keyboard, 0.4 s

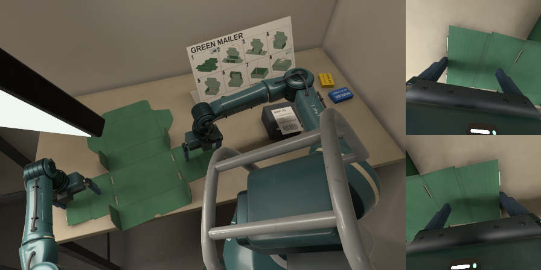R -56 831 505, -8 100 -3, 92 8 37, 110. L -465 830 343, 8 100 3, 93 -9 36, 110. Base. Camera 857, -5 82 57, 100 7 0

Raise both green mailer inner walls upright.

R> a16 r39 s7 x25 L> d17 r39 w6 x25
